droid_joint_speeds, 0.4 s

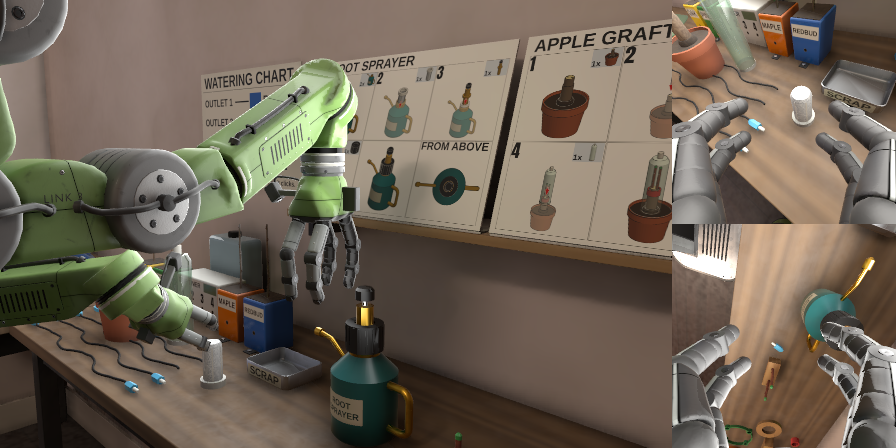R joints -9 -13 90 40 104 165 94, 494 -129 254, -1 0 -100, 94 33 -1, 77, tips 18 -50 147, 18 43 147, -18 43 147, -18 -43 147. L joints -44 -36 45 89 85 112 -58, 429 157 135, 62 58 -53, 57 -79 -20, 76, tips 18 50 147, 18 -42 147, -18 -42 147, -18 42 147. Torso joints 775. Base. Camera -22 -715 455, 67 73 -15, 73 -68 0

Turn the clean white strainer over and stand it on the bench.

[0.01, 0.81, -0.56, -0.26, 0.02, -0.01, 1.64, 0.48, 0.000, 0.001, 0.000, 0.000, -0.010, 0.000, 0.000, -0.010, 0.000, 0.000, 0.010, 0.000, -0.03, 0.76, -0.85, -0.99, -0.77, -0.41, 1.77, 0.52, 0.000, -0.006, -0.002, 0.000, 0.010, -0.002, 0.000, 0.010, -0.002, 0.000, -0.010, -0.002, 0.000, 0.000, 0.000, 0.000]
